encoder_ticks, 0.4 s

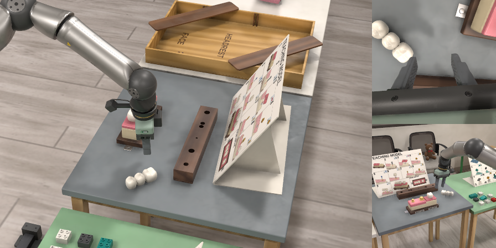R joints 46 60 -61 91 68 67 -33, 144 -581 869, 17 -6 -98, 98 -4 17, 53. Torso joints 499. Base. Camera -1187 -549 1979, 78 -8 -62, -8 -100 3
2570,2730,1354,3081,2816,2814,1676,53,499,0,0,2048

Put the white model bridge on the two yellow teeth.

2612,2772,1374,3046,2729,2778,1381,53,499,0,0,2048
